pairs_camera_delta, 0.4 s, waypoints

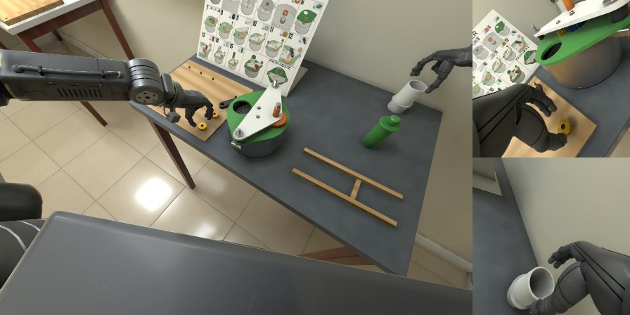R 554 -228 563, 0 49 87, -3 -87 49, 63, tips 13 2 104, 20 77 106, 5 77 105, -9 33 55, -18 33 50. L -107 -113 570, 0 50 87, -76 56 -32, 36, tips 13 -15 104, 20 -64 105, 5 -64 105, -8 -34 56, -18 -33 50. Base. Head 10 60. Camera 487, 0 -50 -87

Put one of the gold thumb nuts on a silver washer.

R: position x=+0 y=+0 z=+0 grip=+1 thumb thumb_x=+0 thumb_y=+0 thumb_z=+0 index index_x=+1 index_y=+0 index_z=+0 ring ring_x=+0 ring_y=+0 ring_z=+0 little little_x=+0 little_y=+0 little_z=+0 | L: position x=-3 y=+16 z=+24 rotation rx=-0.1 ry=-0.3 rz=-0.4 grip=+1 thumb thumb_x=+0 thumb_y=+0 thumb_z=+0 index index_x=+0 index_y=+0 index_z=+0 middle middle_x=+0 middle_y=+0 middle_z=+0 ring ring_x=+0 ring_y=+0 ring_z=+0 little little_x=+0 little_y=+0 little_z=+0 | base forward=+0 left=+0 turn_left=+0.0
